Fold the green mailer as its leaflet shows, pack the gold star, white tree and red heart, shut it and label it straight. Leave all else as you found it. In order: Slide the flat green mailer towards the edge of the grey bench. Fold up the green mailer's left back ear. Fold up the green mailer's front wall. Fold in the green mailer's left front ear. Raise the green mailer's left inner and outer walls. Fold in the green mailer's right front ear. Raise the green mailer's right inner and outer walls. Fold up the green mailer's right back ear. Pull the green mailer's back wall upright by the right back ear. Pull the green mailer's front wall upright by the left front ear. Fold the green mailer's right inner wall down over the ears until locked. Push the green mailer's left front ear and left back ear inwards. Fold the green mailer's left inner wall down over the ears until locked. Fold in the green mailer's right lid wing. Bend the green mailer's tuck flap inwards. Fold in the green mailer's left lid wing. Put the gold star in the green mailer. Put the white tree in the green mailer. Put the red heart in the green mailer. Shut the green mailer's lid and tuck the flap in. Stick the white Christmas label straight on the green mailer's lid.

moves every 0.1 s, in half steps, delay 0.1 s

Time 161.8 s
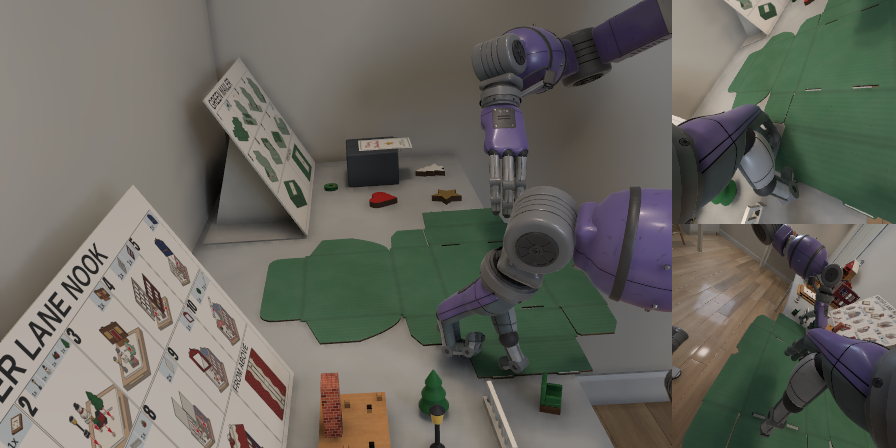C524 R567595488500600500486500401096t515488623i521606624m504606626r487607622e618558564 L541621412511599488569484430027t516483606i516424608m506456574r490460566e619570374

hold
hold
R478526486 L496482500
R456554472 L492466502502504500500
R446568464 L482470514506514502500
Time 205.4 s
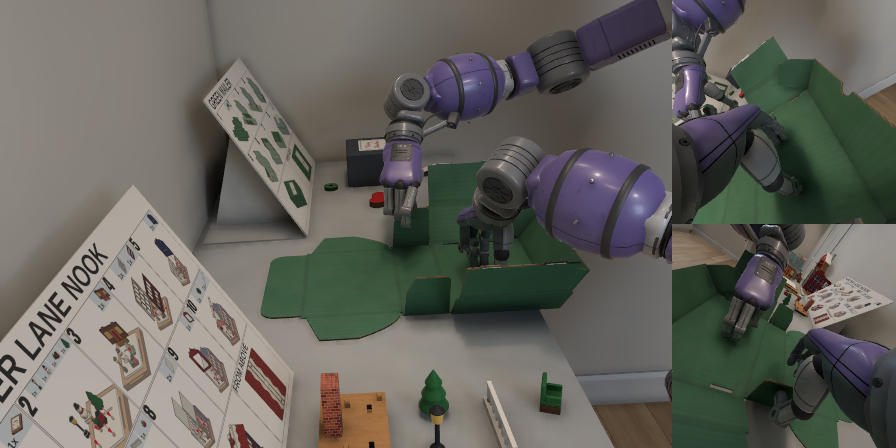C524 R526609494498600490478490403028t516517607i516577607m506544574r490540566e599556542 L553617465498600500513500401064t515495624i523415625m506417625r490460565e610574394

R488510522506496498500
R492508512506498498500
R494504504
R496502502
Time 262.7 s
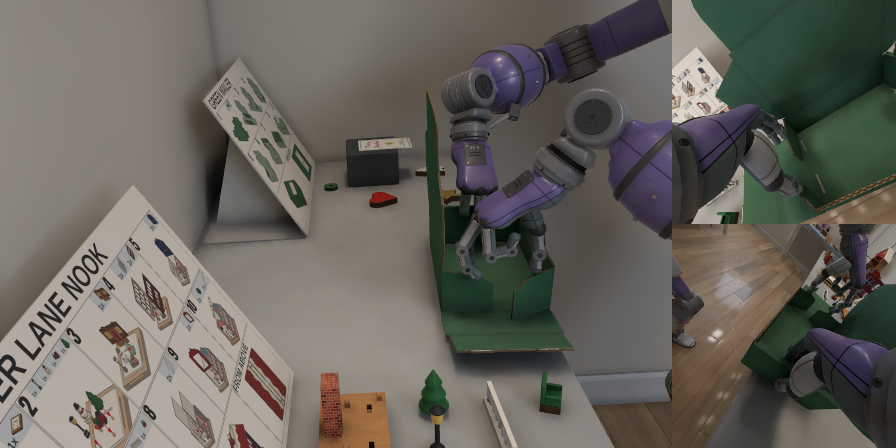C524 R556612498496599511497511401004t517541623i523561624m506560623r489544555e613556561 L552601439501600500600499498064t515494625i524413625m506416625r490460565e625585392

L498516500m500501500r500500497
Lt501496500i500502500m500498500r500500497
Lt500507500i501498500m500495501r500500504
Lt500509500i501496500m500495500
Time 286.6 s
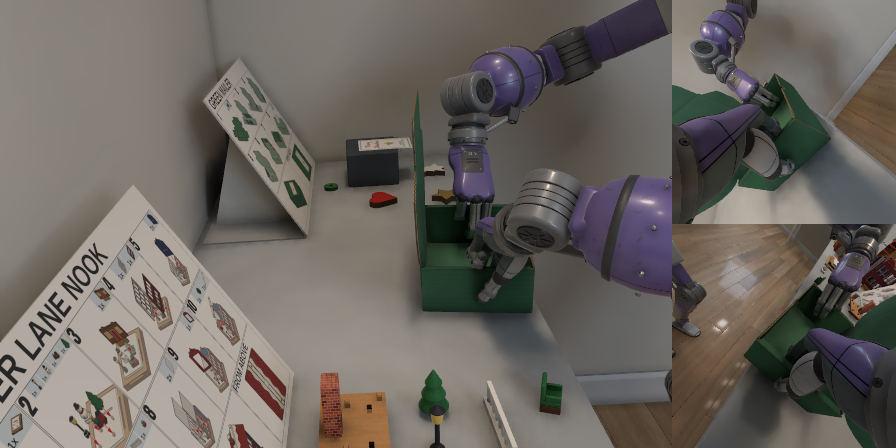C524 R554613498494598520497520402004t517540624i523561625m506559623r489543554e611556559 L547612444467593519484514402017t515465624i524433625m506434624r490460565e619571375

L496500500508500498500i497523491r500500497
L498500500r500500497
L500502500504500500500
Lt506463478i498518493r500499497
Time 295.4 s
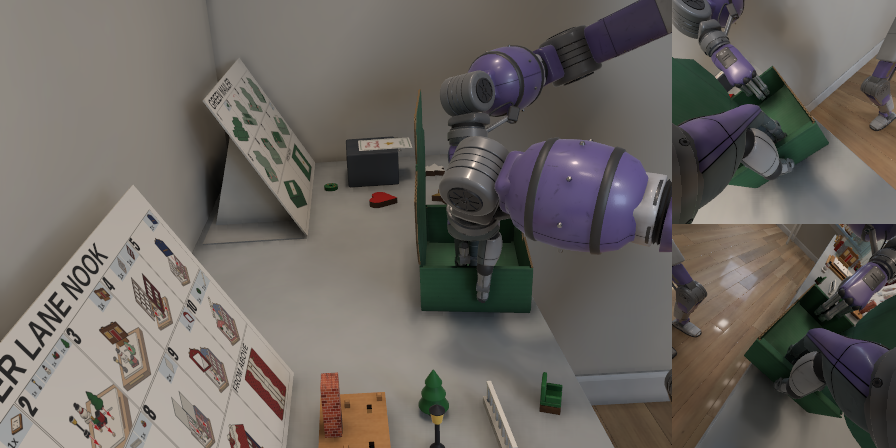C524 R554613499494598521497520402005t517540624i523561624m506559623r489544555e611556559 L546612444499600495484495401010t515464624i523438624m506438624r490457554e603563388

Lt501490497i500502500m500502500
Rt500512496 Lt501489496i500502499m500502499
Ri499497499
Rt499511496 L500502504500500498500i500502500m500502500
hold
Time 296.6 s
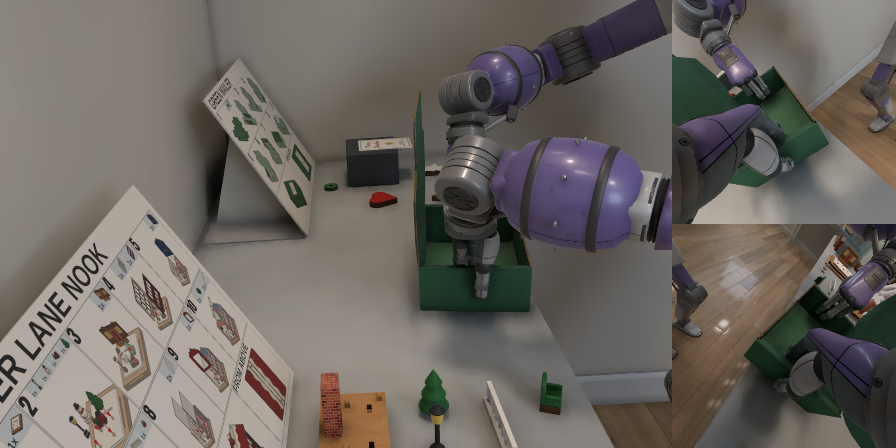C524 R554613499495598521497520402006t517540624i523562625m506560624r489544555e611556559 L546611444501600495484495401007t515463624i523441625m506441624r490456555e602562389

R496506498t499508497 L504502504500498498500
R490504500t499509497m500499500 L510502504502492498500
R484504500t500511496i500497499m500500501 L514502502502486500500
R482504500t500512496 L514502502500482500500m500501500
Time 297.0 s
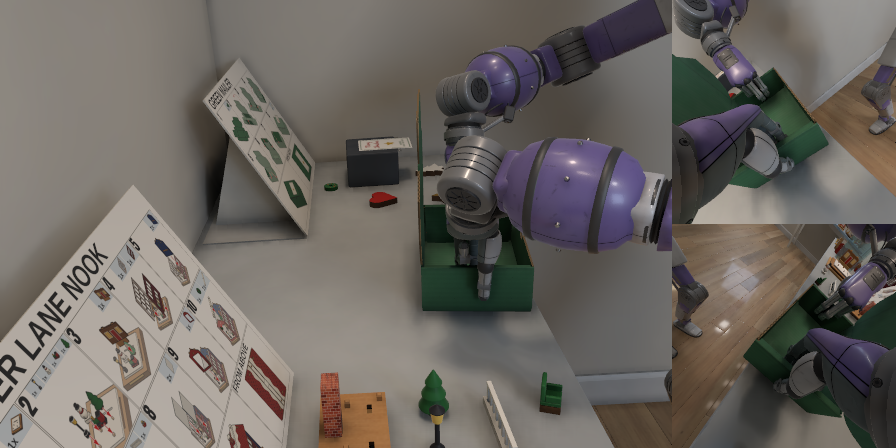C524 R553613499494598520499520402006t517539625i523561625m506560623r489544555e610556558 L547611444502600495487496401007t515463624i523441625m506441624r490457555e603562388

R484504500i500498499 L514502502500484500500
R486504500 L512502502500488498500
hold
Ri500501500 L502502502
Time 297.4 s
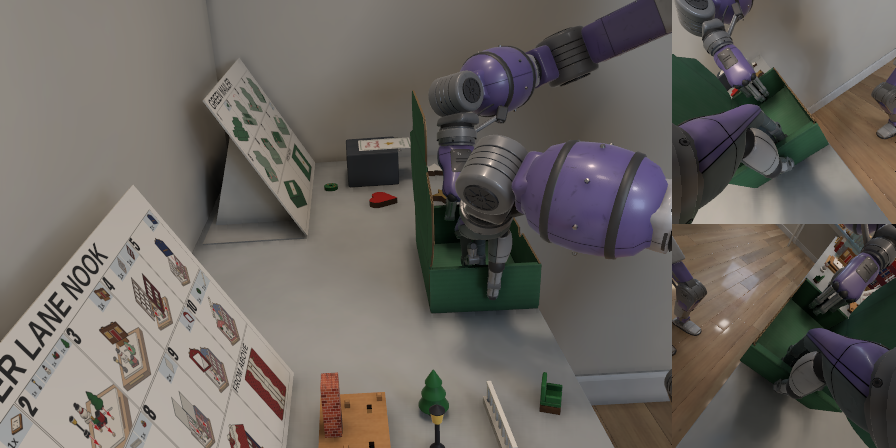C524 R550613499494598520499520402007t516538625i523560624m506560624r489544555e609556557 L550611444503600495497495400007t515463624i523441625m506441624r490456555e606565384

hold
Ri500499500
Lt501492497
R498506500t499507497i500501500m500502500r500500502 Lt500497499i500501500m500501500
Rt499496499i500506501m500506501r501497504 L500504502t500501500i500499500m500499500
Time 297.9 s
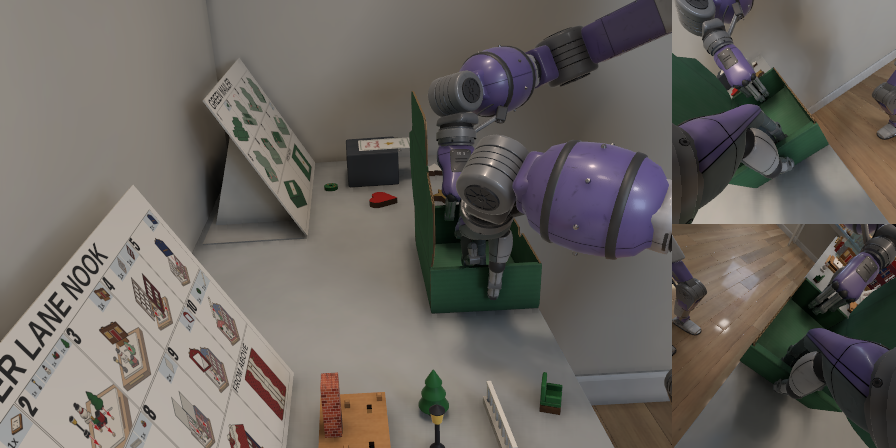C524 R550613499494598520499520402007t516538625i523560624m506560624r489544555e609556556 L550611444503600495497495400007t515463624i523441625m506441624r490457555e606565384

Rt499488499i501508501m500508501r501495508 Lt500501500i500498500m500498500
Rt499487500i501507501r500497510 Lt500501500i500497500m500497500
Rt499489500r500499510 Lt500502500i500497500m500497500
Rt500496500r500500509 Lt500507500i500494500m500494500r500501502
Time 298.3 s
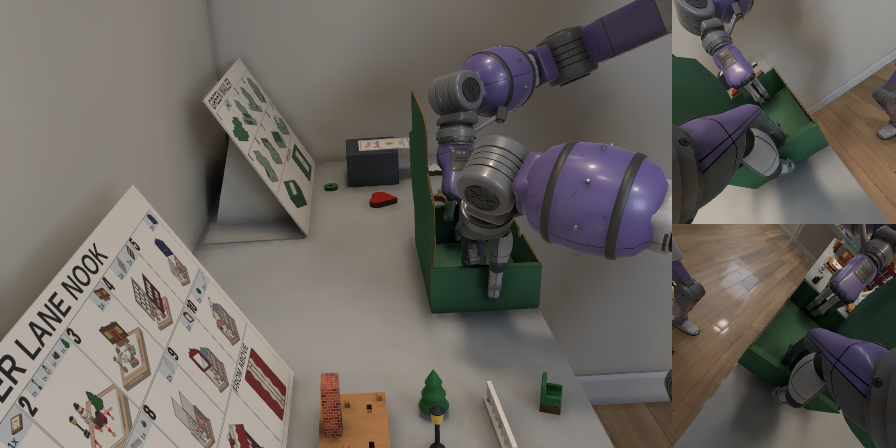C524 R550613499493598519499519402027t515526624i524568625m506568625r490540560e608556556 L550612445503600496497496400012t515466624i523439625m506439624r490457555e606565384

Rm500501500r500500509 Lt500513500i500489501m500488501
Rt500501500r500501508 Lt500517500i500484501m500484501r500502508
Rr500502509 Lt500518500i500482500m500482501r500502507
Rr500502510 Lt500517500i500482500m500482500r500502511
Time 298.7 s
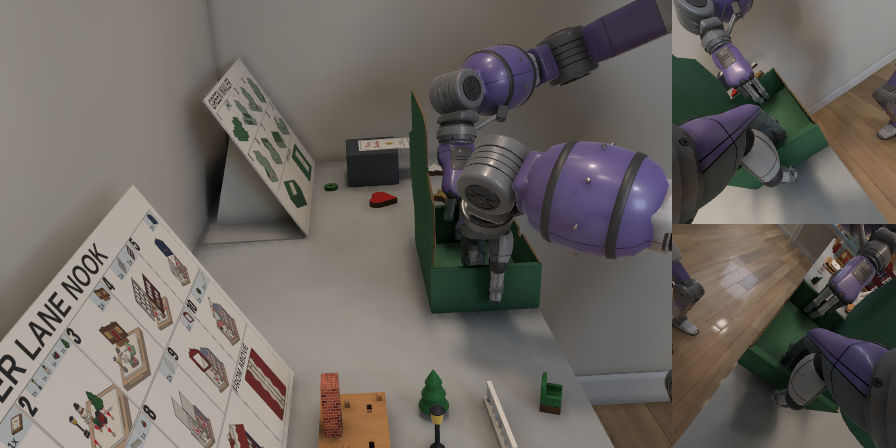C524 R550612499493598519499519402029t515524624i524569625m506569625r490539562e609556557 L550611445503600496497496400041t515480624i523425626m506425625r490459559e606565384

Rr499501509 Lt500512500i500489500m500489500r500501510
Rr499500507 Lm500495500r500500511
L500510498
Rr500499501 Lr500499507
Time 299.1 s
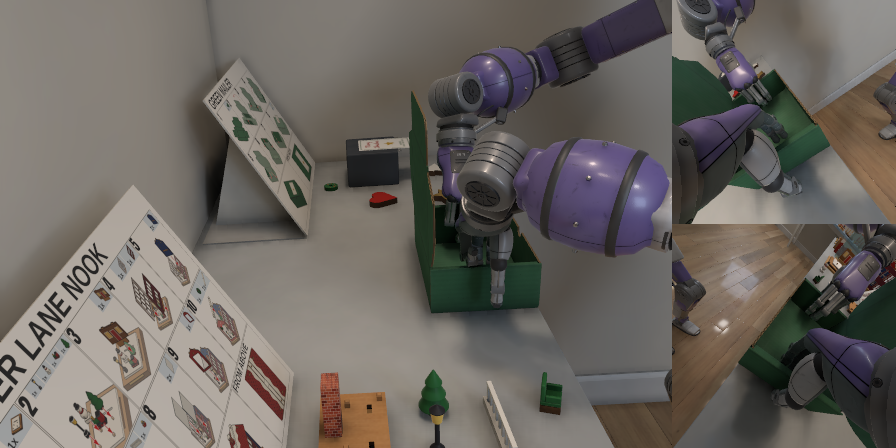C524 R550613499494598520499520402029t515525624i524569625m506569625r490541571e609556556 L550610445502600496497496400068t515495625i524411626m506411625r490461566e606565384

R498500504 L500510496502498498500
R498496504r501498500 L498506496504498500500
R498492504r501498499 L498504498504498502500
R498490504498502498500 L498498498506498500500
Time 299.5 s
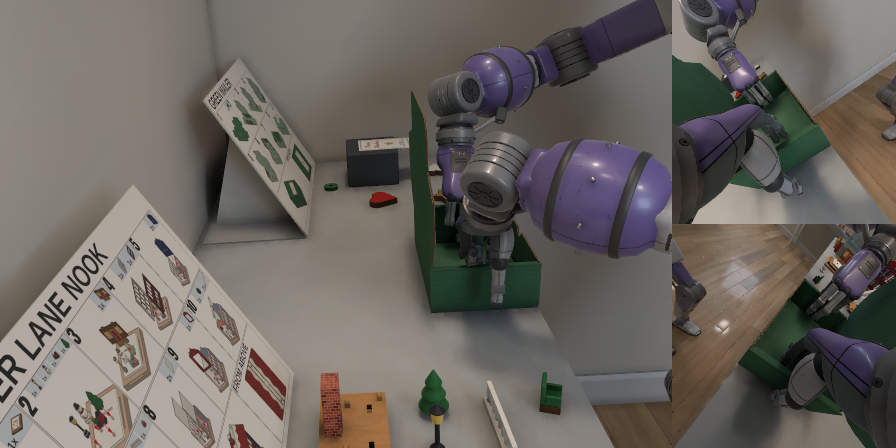C524 R550613499494598520499520402029t515525624i524569625m506569625r490540572e608556556 L550610445500600498497498400069t515495624i524411626m506411625r490460569e607565383

R500482506486502496500r500498498 L498480498506498500500
R500472506472502492500r500500499 L498460498508500498500r500501501
R500464506466502492500r500501496 L498444500508500500500r500500496
R502460506470502494500 L500446500508498500500r500500495
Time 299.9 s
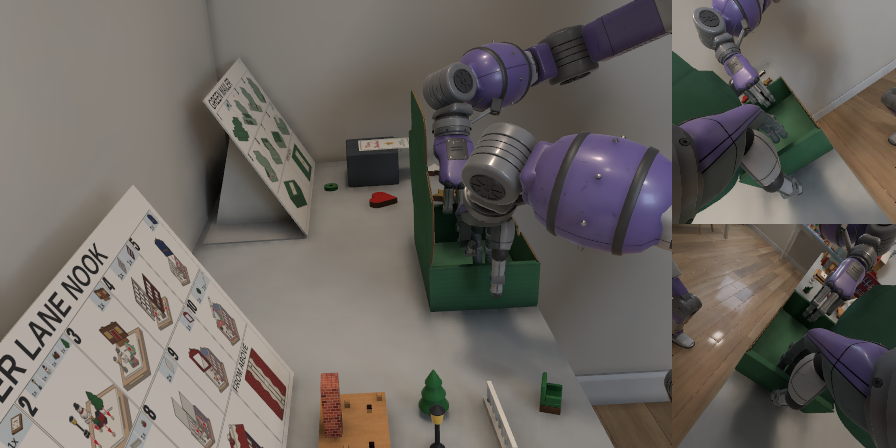C524 R550608499498600507499507400029t515525624i524569625m506569625r490539570e610556558 L549604445500600503498503400069t515495624i524411626m506411625r490460572e607564382

R500452504480502496500r500501497 L500454508504490500500r500500495
R500450506486502496500 L500466522502482498500
R496456522486510494500 L500486536500472498500
R492468542484520490500 L500502546498466498500
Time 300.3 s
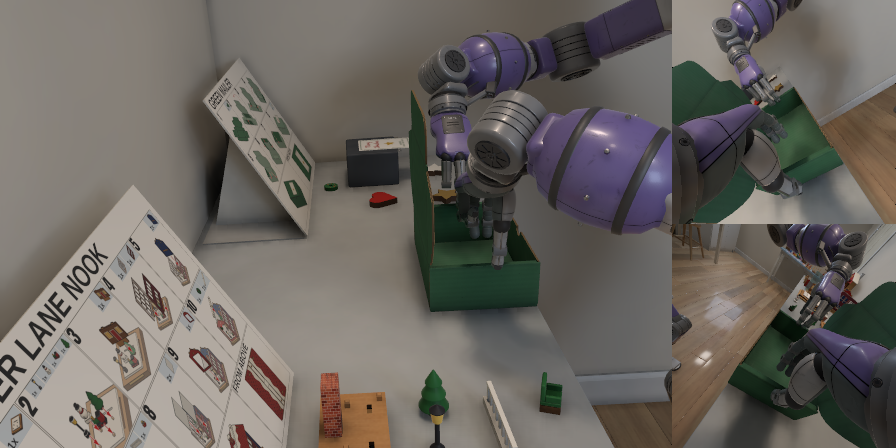C524 R550599500501600493497493400029t515525624i524569625m506569625r490540566e612555561 L549596448500600505507505400069t515495624i524411626m506411625r490460566e607563380

R490480554482526486500 L500512548496462498500
R488484558480530484500 L500516546496460500500
R484486556480530484500 L500518544496462500500
R480486552480530484500e512492516 L500520544496462500500
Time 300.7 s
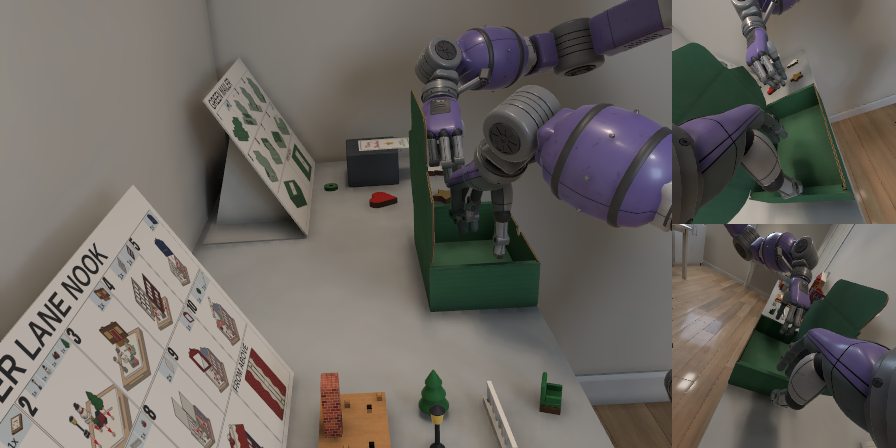C524 R548594510508597478476481405029t515525624i524569625m506569625r490540566e616554566 L549598457500600503534503406069t515495624i524411626m506411625r490460566e608566383

R476488548480530482500 L500526540496464500500
R472488540482530484500 L500534534498470500500
R466488534482528484500 L500544518500482500500
R462486530482528482500 L502554506
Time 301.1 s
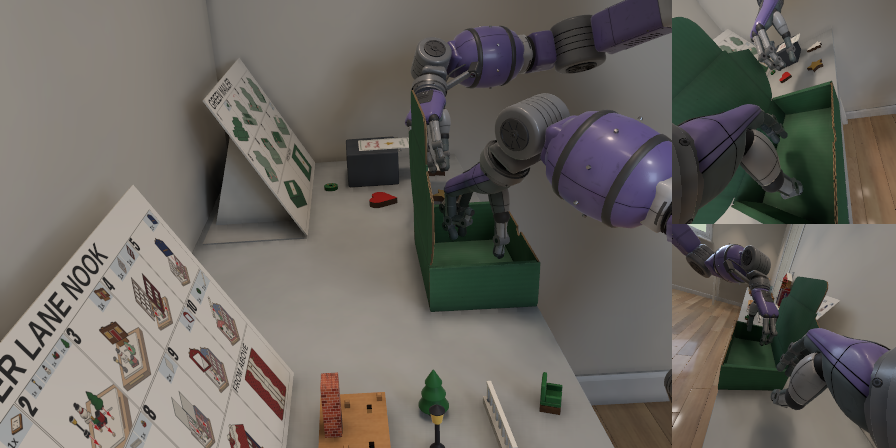C524 R543591519513592463454472416029t515525624i524569625m506569625r490540566e618553568 L549604465500600500555501416069t515495624i524411626m506411625r490460566e608570389

R460486522482528484500 L500552500
R460488518482530484500 L500546500
R460488512482530484500 L500536500
R460486502482530482500 L500528500
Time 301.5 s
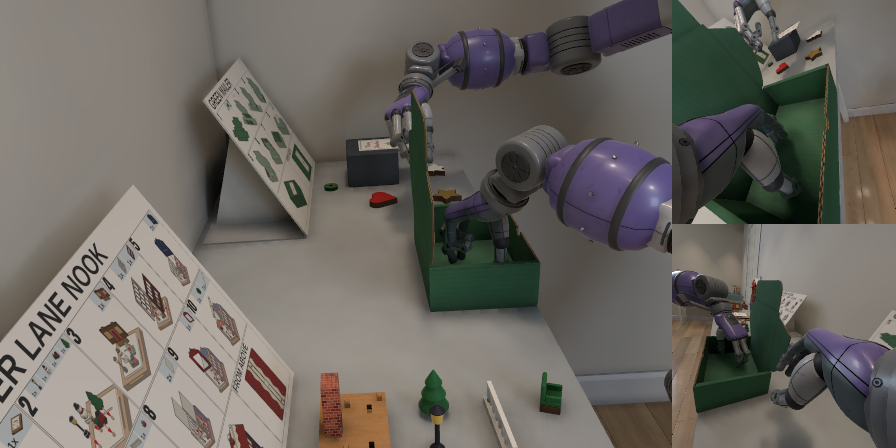C524 R535588524515584447434469432029t515525624i524569625m506569625r490540566e615553565 L549614465500600501556501417069t515495624i524411626m506411625r490460566e611574390

R464486490482530482500 L502520498
R470490482482528484500 L504514498
R482502476486520490500 L506516496
R492514472492512494500 L506522496498500498500
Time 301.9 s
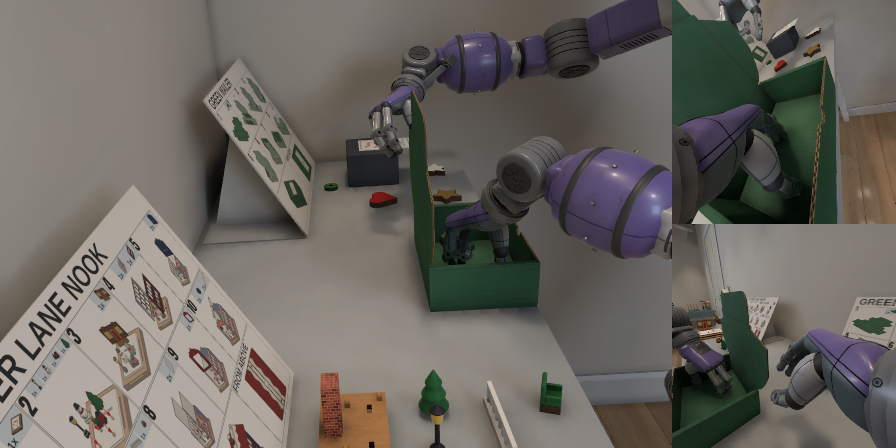C524 R528585521512574434418470451029t515525624i524569625m506569625r490540566e613554563 L549617465499600501556501417069t515495624i524411626m506411625r490460566e612575391

R498522472 L506522496
R500526474
R502526476 Lt501500500m501501501
R502524480
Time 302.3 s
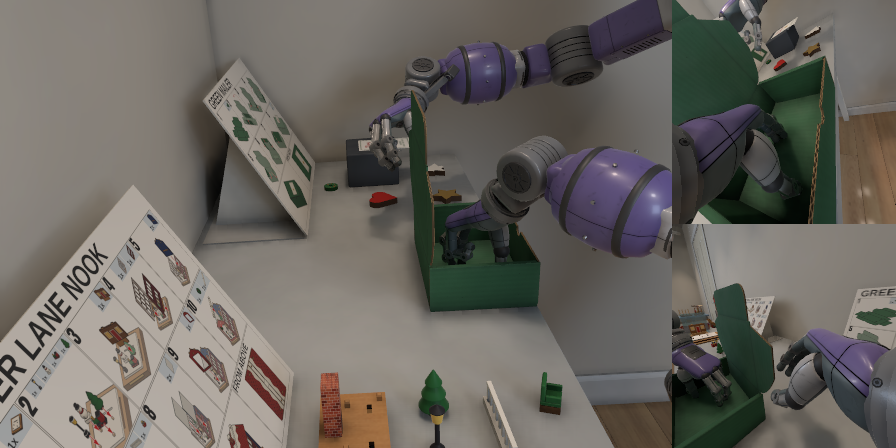C524 R528589515511573432416470454029t515525624i524569625m506569625r490540566e614557561 L549617465499600500556501417069t514495624i523411626m506411625r490460566e612575391

R502516488 Lt502500500
hold
R498500498 Lm501501501
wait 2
Lt502499501
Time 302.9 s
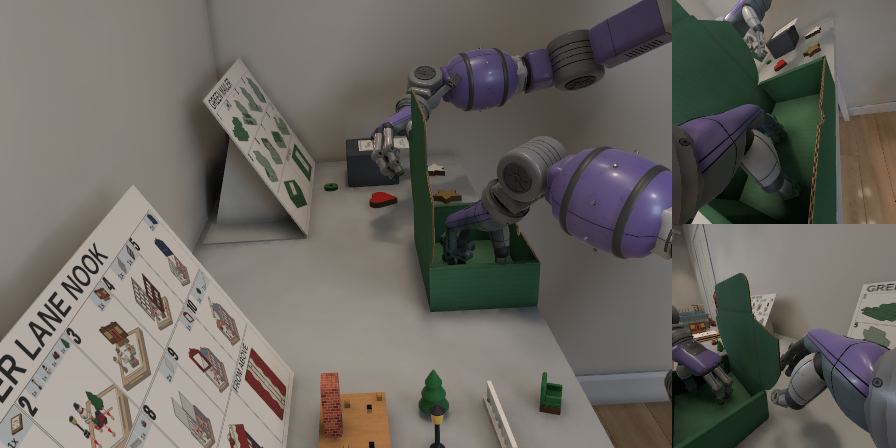C524 R528592513511573432416470454029t515525624i524569625m506569625r490540566e614559560 L549617465499600500556501417069t515495624i524411626m506411625r490460566e612575391

Lm501501501
R498498500
hold
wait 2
R512502506e514496516 Lt502500500
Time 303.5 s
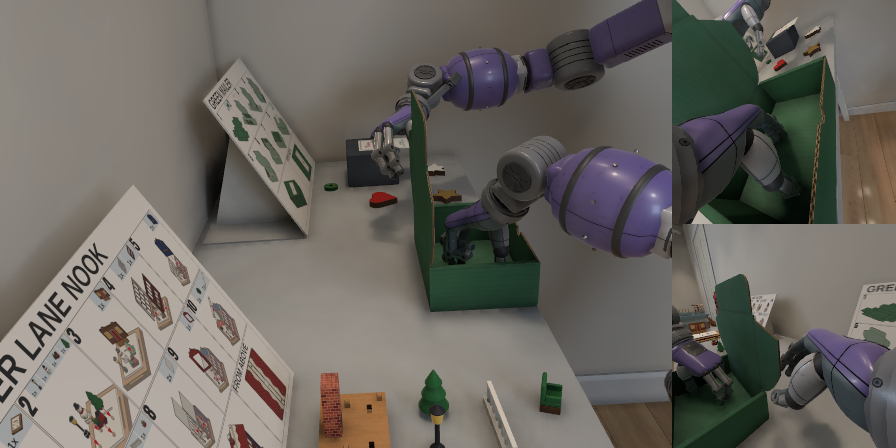C524 R528591513511573432416470454029t515525624i524569625m506569625r490540566e614559560 L549617465499600500556501417069t515495625i524411626m506411625r490460566e612575391

R526502512498500504500 Lm501502501
R534504512496500510500
R536506506494500514500
R536508500494500516500
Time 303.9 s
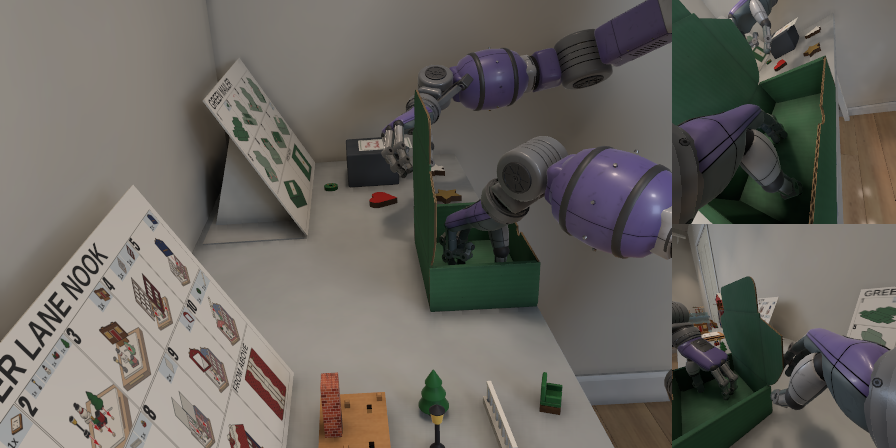C524 R533592514508572431418465455030t515525624i524570626m506569625r490540566e619559565 L549617465499600500556501417069t515496624i524411626m506411625r490460566e612575391

R536510496492502518500 Lt503499501
R536512488490502520500i499497499
R534512482492502522500
R528510476496504528500i500496499 Lt502499500
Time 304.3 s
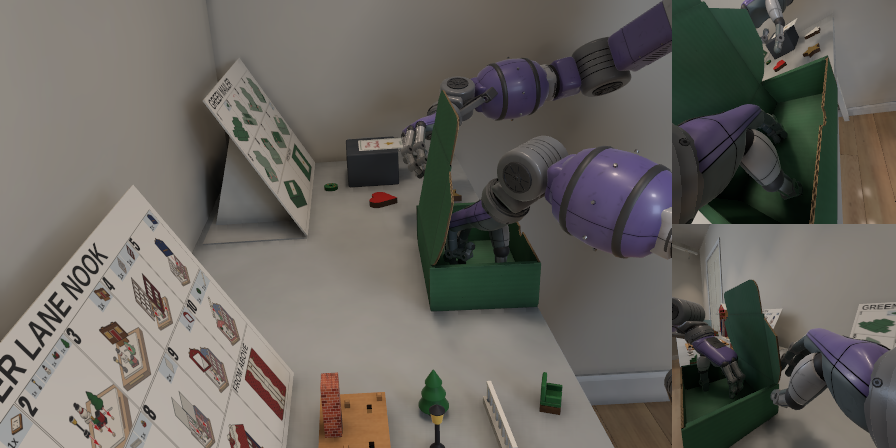C524 R540593513497568427423452459030t515525624i523571625m506569625r490540566e630564568 L549617465499600500556501417070t515497625i524411626m507412625r490460566e612575391

R524508470500508532500i501496500 Lt501495500i500502500m499502500r500499499
R518506466504512532500e548528496 Lt501490500i500504500m499504500r500500497
R514504466506516532500e544528492 Lt501488500i500505500m499505500
R508502464506518532500 Li500505500r500500497
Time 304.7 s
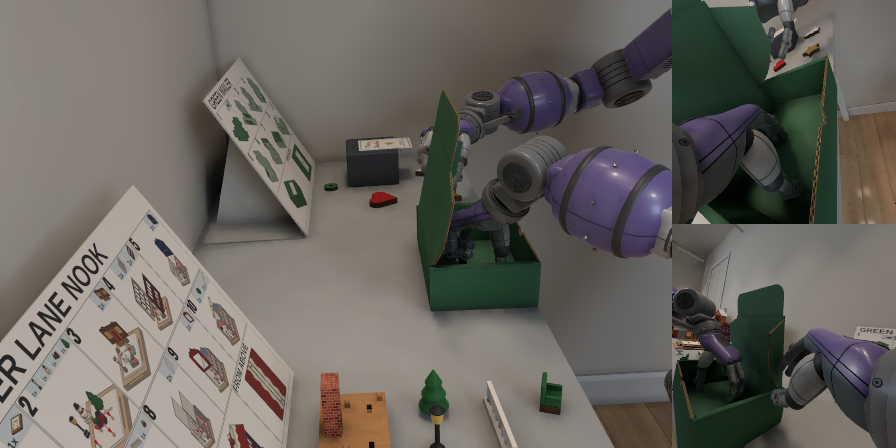C524 R544594508476566429432436463029t515525624i523567625m506569625r490540566e640571568 L549617465499600500556501417069t514496624i524412625m507412625r490460564e612575391

R504500464506518530500 Lt501491500i500503500m500504500r500500497
R498500464508520528500i501501500 Lt501493500i500502500m500502500r500500497
R492500466510522526500 Lt501494500i500501500m500501500r500500497
R490500466510524524500i501503501 Lt501495500i500500501m500500501r500499498
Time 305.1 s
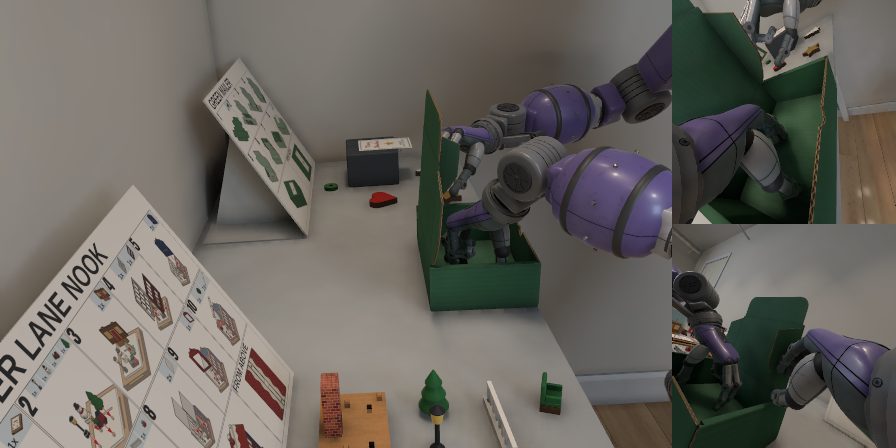C524 R544594502453562438442425469028t515525624i524565625m506569625r490540566e648577564 L550617465499600500556501417067t514496624i524413625m507413625r490460561e612575391

R490500470508522522500i500504501 Lt501496500r500499500
R496500492502504504500 Li500499500m500499500r500499502
R500502516494486486500i500504501 Lt501497500
R500502530490476476500i501504501 Lr500500502
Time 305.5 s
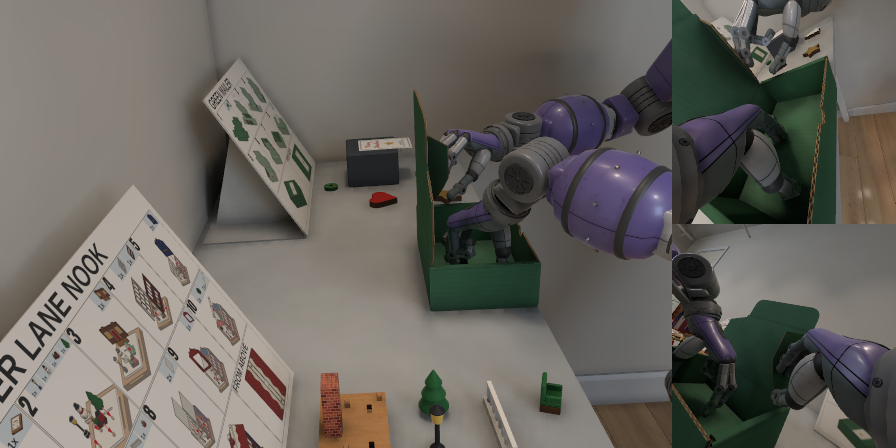C524 R543593499443560444446421470028t515525624i524567625m506569625r490540566e651582558 L550617465499600501556501417068t514495624i524413626m507412625r490459561e613575390

R500502532490474472500 Lt501498501r500501502
R494500532492476470500i500503500e460454536 Lr500501502
R486498534492480468500
R482496536494484464500 Lt501498500r500500501
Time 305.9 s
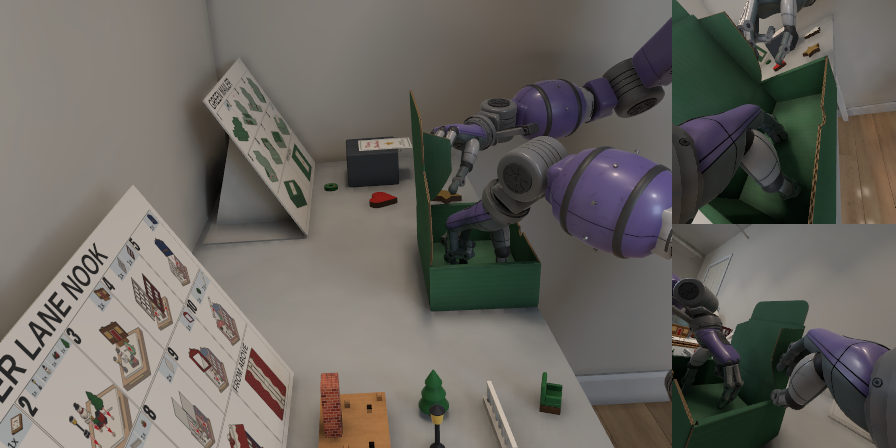C524 R544593505466565432437431465030t515525624i524570626m506569625r490540566e645575565 L550617465500600500556500417068t514495624i524413625m507413625r490460563e612575391

R480494536496484464500i500501500 Li500499500r500500501
R480488532498488468500i500499500
R478478528500492470500i500498500
R478458516506504478500
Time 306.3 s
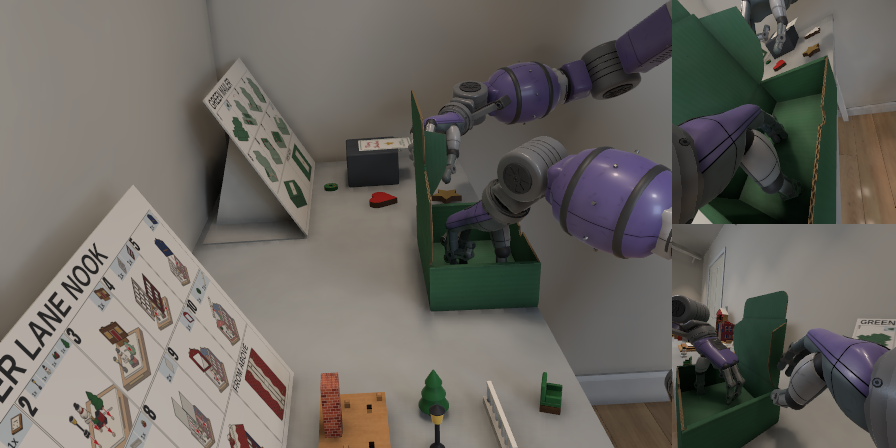C524 R541591512490568427425446460030t515525624i524571626m506569625r490540566e635566569 L550617465500600501556501417068t514496624i524413625m507413624r490460564e612575391

R478440504510514486500
R478430494514518490500 Lt501498501
R478426492514520490500
R478424488516520490500e482424528 Lm500499501r500500501
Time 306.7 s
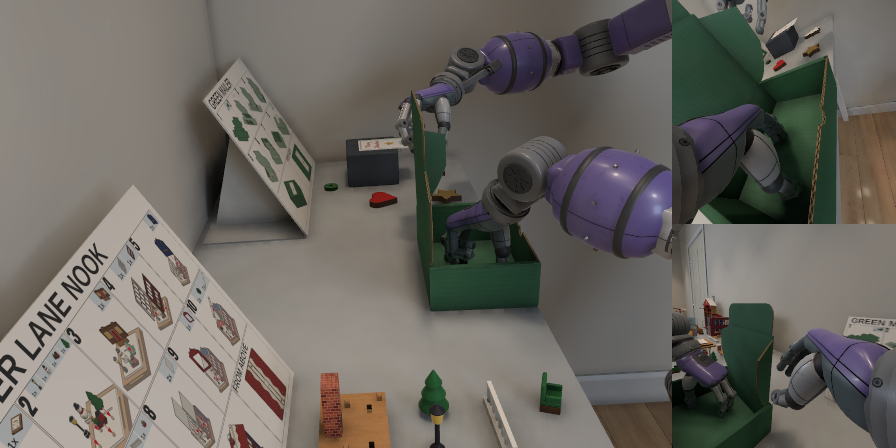C524 R537579513491574434417458464029t515525624i524569626m506569625r490540566e631556574 L550617465500600500556501417068t514496624i524413625m507413624r490460564e612575391

R480422484516522490500
R480422480516522488500
R480420476516524488500
R482424472518526486500
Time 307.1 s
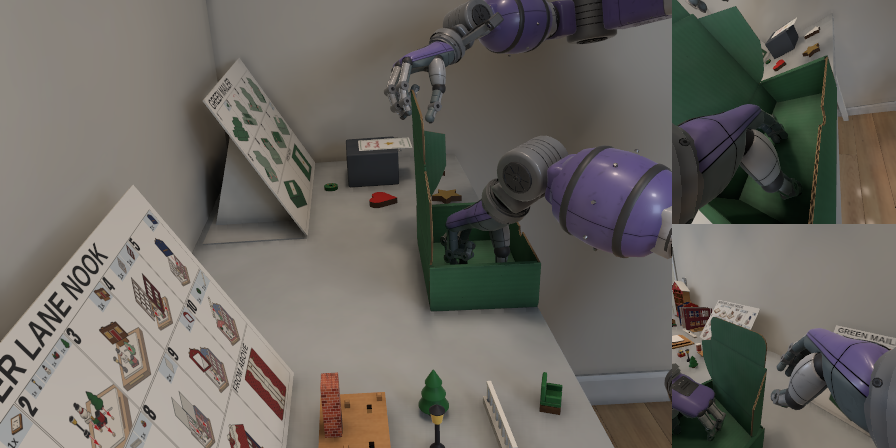C524 R533563510488582445409468473029t515525624i524569626m506569625r490540566e626542578 L550617465500600500556500417068t514496624i524413625m507413625r490460565e612575391

R486432464518526486500
R492442452520526488500
R498454440520528488500
R502470430520526486500
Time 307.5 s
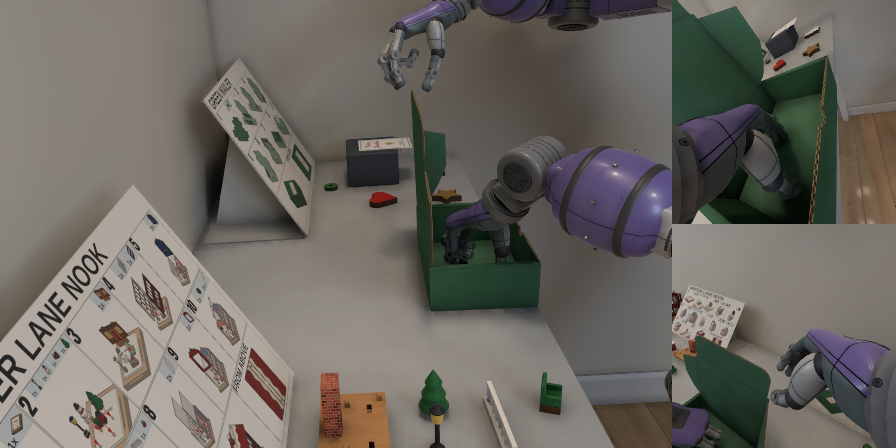C524 R531550502487590459403480487029t515525624i524569626m506569625r490540566e616534574 L550617465499600500556500417068t514496624i524413625m507413625r490460565e612575391

R500484428518524488500
R498502440514518492500
R496516452510514494500e460490456
R496526470506508496500
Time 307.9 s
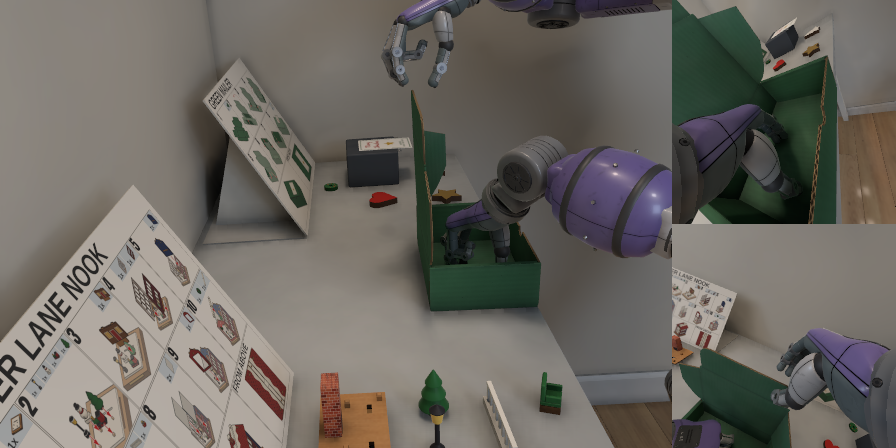C524 R531547489488595472401487500029t515525624i524569626m506569625r490540566e603531562 L550617465499600500556500417068t514496624i524413625m507413625r490460565e612575391

R494530484502502498500
R494532492
R494530494
R496520494
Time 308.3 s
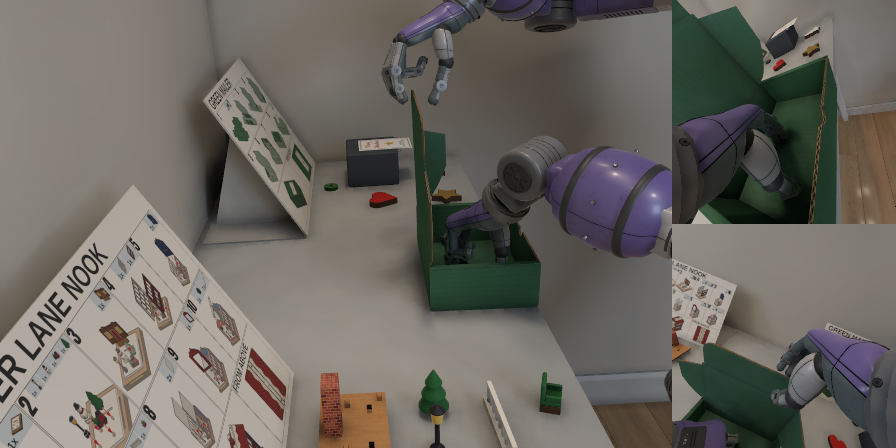C524 R530553485489596474401489502029t515525624i524569626m506569625r490540566e600532559 L550617465499600500556500417068t514496624i524413625m507413625r490460565e612575391

R498510498
hold
hold
Rt500502500i500496500m500498500
Rt500505500i500494500m500496500
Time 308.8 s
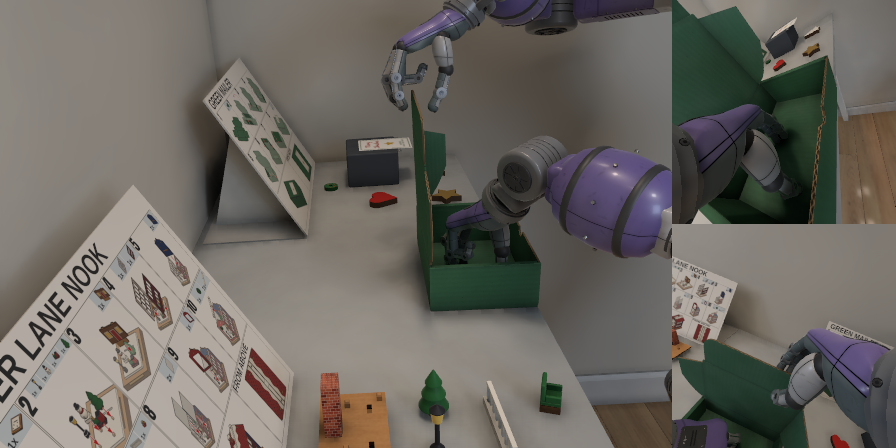C524 R530555485489596474401489502029t515525624i524569626m506569625r490540566e600533558 L550617465499600500556500417068t514496624i524413625m507413625r490460565e612575391

Ri500494500m500496500
Rt500504500i500494500m500496500
Rt500504500i500494500m500496500
Rt500504500i500494499m500496500
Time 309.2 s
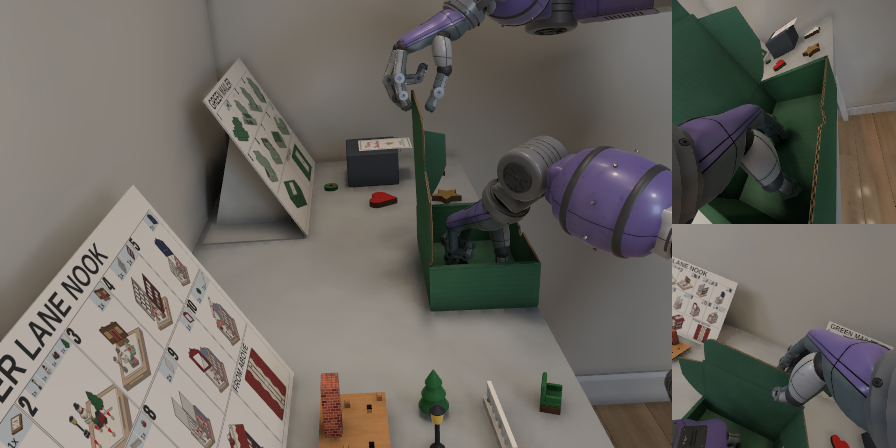C524 R530555485489596474401489502019t515529624i524562626m506565625r490540566e600533559 L550617465499600500556500417068t514496624i524413625m507413625r490460565e612575391

Rt500504500i500494499m500496500
Rt500504500i500494500m500496500
Rt500504500m500496500
Rt500504500i500495500m500496500
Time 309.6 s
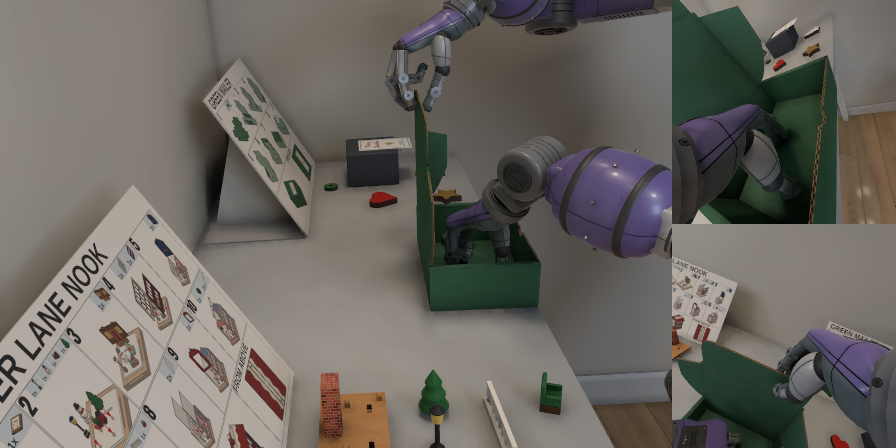C524 R530555485489596474401489502008t515534624i524555625m506560625r490540566e600533559 L550617465499600500556500417068t514496624i524413625m507413625r490460565e612575391

Rt500504500m500496500
Rt500501500i500499499m500495500
Rt500500499m500495500
Rt500503499i499497499m500501500
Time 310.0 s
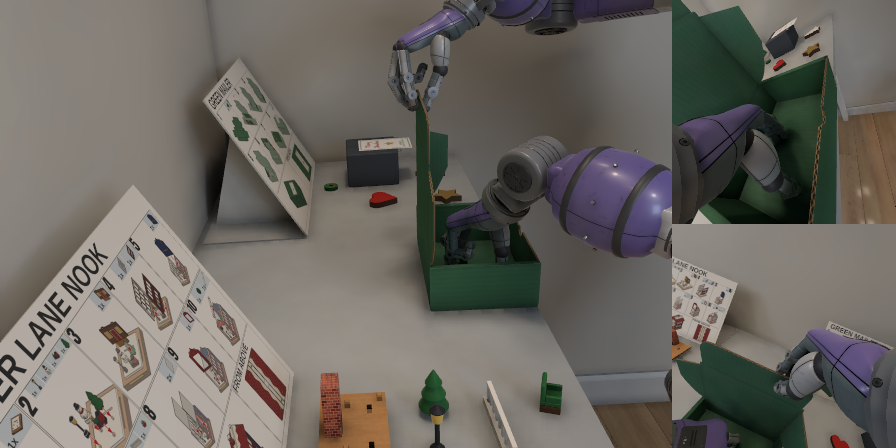C524 R530555485489596473401489502002t515537625i525553626m506555625r490540566e600533559 L550617465499600500556500417068t514496624i524413625m507413625r490460565e612575391

Rt501518494i497490497m500495497r500500498
Rt503532485i495484493m499488492r500500497
Rt505539478i494478489m499483489r500500497
Ri495477488r500500497
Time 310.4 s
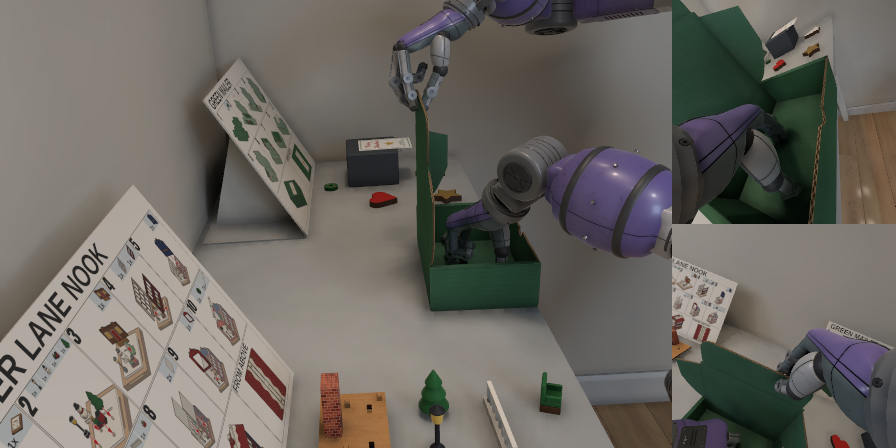C524 R530555485489596473401489502000t515540624i522553626m506552624r490541565e600533558 L550617465499600500556500417068t514496624i524413625m507413625r490460565e612575391

Rm499484490r500500497
Rr500500497
Ri494478489r500500497
hold
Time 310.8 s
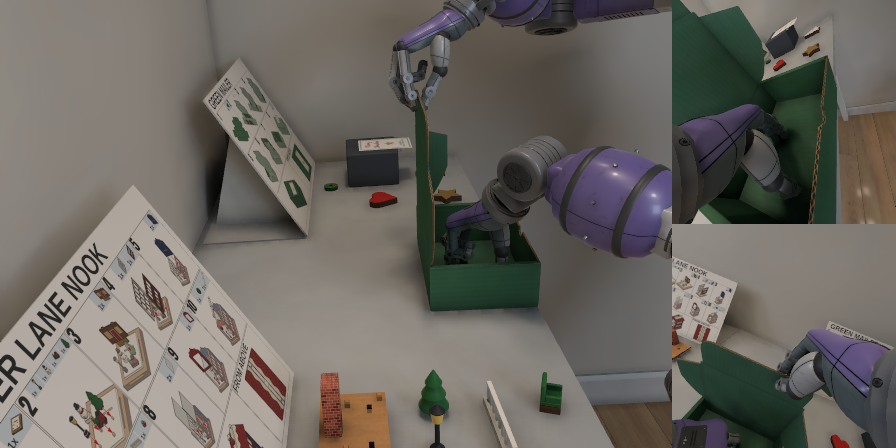C524 R530555485489596473401489502000t516540624i524552626m506552624r490541561e600533558 L550617465499600500556500417068t514496624i524413625m507413625r490460565e612575391

R500500500500500502500r500501497
R506502500500502516500
R514504500502502530500
R518506500502502536500r500501499
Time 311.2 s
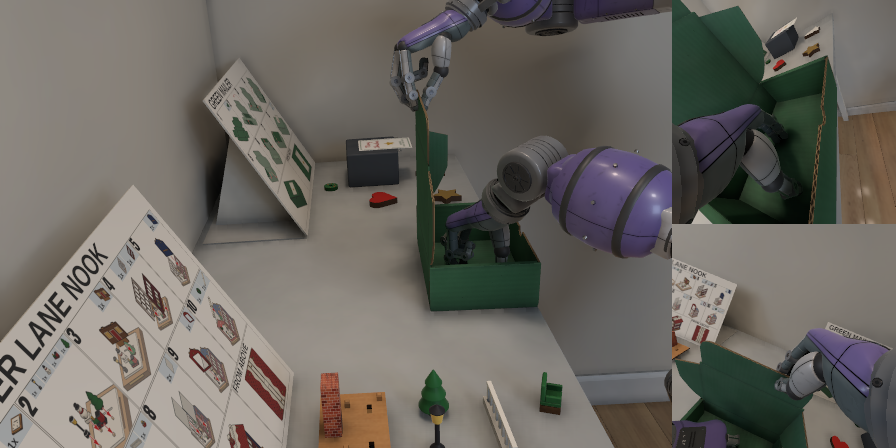C524 R531555485484595474401484503000t516540624i524552626m506552624r490541557e601534560 L550617465500600500556500417068t514496624i524413625m507413625r490460565e612575391

R518508498502502538500
R518512498500502538500
R518514500502500540500t504536480i493477488r499501499
R518516500502500540500e530536516
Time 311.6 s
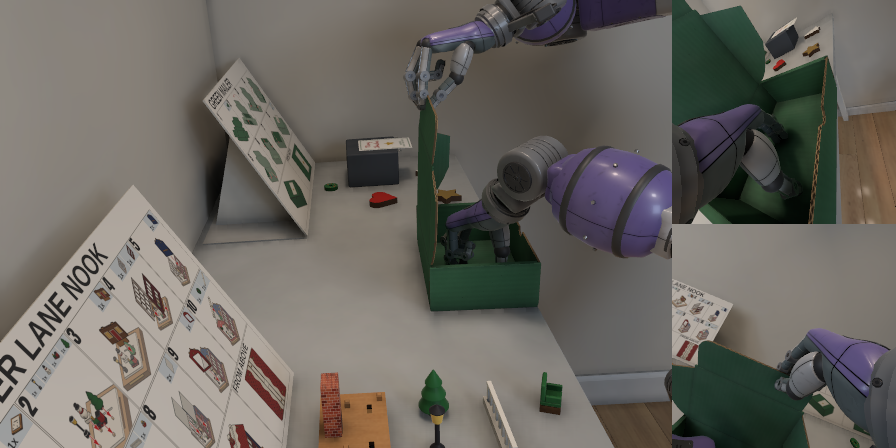C524 R534555485458588475409458504000t516541623i524552626m506552624r490542557e607540564 L550617465499600500556500417068t514496624i524413625m507413625r490460565e612575391

R516520498502500538500e530536512 Le504500494
R514522498502500538500
R512526498502500538500
R512528500502500540500
